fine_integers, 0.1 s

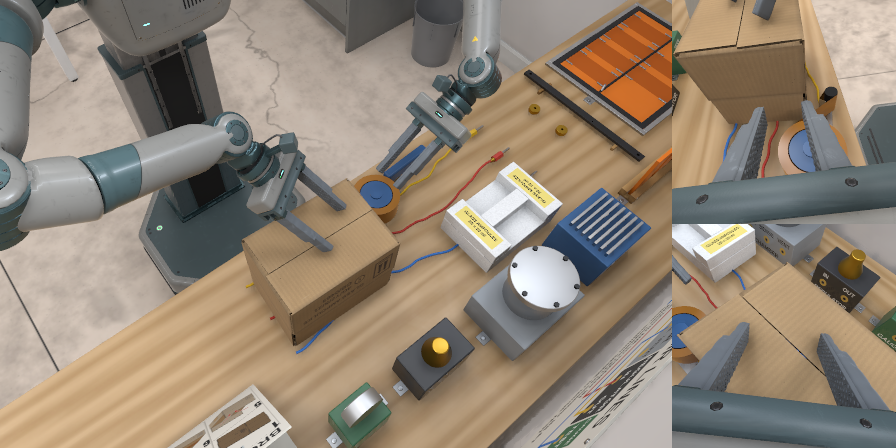R 598 10 205, 56 41 -72, 59 -80 0, 80. L 558 197 160, 2 -82 -57, -100 -2 -1, 41. Base. Camera 981 -293 1053, -39 32 -87, 61 79 2
59796,974,20519,-25837,-8522,-10336,7976,55795,19681,15974,16592,-16283,8798,4135,0,0,0

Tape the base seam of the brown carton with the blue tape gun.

59796,973,19935,-26002,-8464,-10253,7960,51983,24827,11169,16180,-15390,9516,5035,7,-11,3
